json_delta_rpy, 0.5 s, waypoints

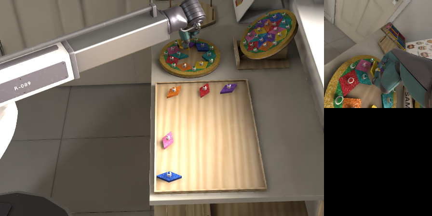R 570 606 39, 1 0 -100, -29 96 0, 0, tips 18 36 104, 19 59 104, 6 33 78, -8 29 71, -17 31 63. Camera 874 -870 1154, -19 70 -68, 97 22 -4

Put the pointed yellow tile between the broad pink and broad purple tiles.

{"arm": {"position": {"x": 0.8, "y": -1.6, "z": -18.9}, "rotation": {"roll": -0.1, "pitch": 0.0, "yaw": -1.0}, "thumb": {"thumb_x": -0.1, "thumb_y": 0.8, "thumb_z": -1.1}, "index": {"index_x": 0.5, "index_y": -3.2, "index_z": -1.8}, "middle": {"middle_x": -0.1, "middle_y": -0.2, "middle_z": 0.1}, "ring": {"ring_x": -0.2, "ring_y": -0.3, "ring_z": -1.0}, "little": {"little_x": 0.5, "little_y": -0.1, "little_z": 1.0}}}
